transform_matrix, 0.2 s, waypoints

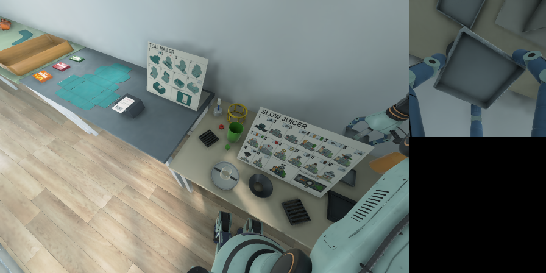R 515 -366 939, 0 -1 -100, 37 93 -1, 101, tips 0 -55 147, 54 28 147, -52 27 147. Base. Camera 42 226 1462, 52 12 -85, 23 -97 0
matrix: -0.929 0.371 -0.003 0.515 0.371 0.929 -0.005 -0.366 0.000 -0.006 -1.000 0.939; gripper: 0.101; thumb: 0.000 -0.055 0.147; index: 0.054 0.028 0.147; middle: -0.052 0.027 0.147
base: 0.000 0.000 0.000

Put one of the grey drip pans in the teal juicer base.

matrix: -0.934 0.356 -0.011 0.489 0.356 0.934 -0.007 -0.406 0.008 -0.011 -1.000 0.960; gripper: 0.086; thumb: 0.000 -0.048 0.147; index: 0.035 0.020 0.147; middle: -0.032 0.020 0.146
